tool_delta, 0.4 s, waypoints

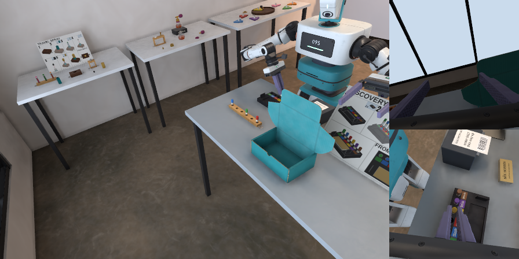R 407 804 1297, 26 90 -36, -81 0 -59, 13. L 517 567 752, -83 23 -51, -49 12 86, 128. Base. Camera 875, -8 61 78, 99 14 0

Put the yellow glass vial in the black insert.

R495501509500500500487 L500500500
